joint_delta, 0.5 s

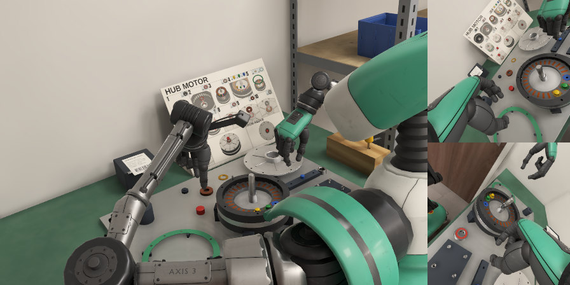R joints 60 44 -36 97 93 -92 -48, 493 -160 128, 3 0 -100, 1 100 0, 10, tips 15 29 124, 15 65 126, 6 44 74, -10 40 66, -21 39 59. L joints 92 61 -64 123 77 -80 37, 469 147 215, -1 1 -100, -91 41 1, 36, tips 15 -21 124, 24 -73 125, 6 -72 125, -10 -40 66, -21 -39 60. Torso joints 237. Base. Camera -269 554 742, 76 -46 -46, -56 -83 -9

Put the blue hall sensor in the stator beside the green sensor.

R479506499361495494356499t500500500i500500500m500499499r500500499l500500500 Lt500501500i500500500m500500501r500500499l500501501 B500500500
